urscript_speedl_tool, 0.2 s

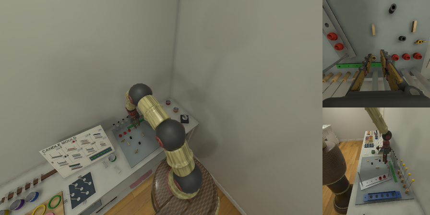R -245 951 580, 1 100 0, -81 1 -58, 28. Base. Camera 1054, 0 76 65, 100 0 0

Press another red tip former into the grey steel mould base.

speedl(in_tool([-0.084, 0.201, 0.024, 0.00, 0.00, 0.00]), a=5)
rq_move(201)
set_base([0.000, 0.000, 0.00])
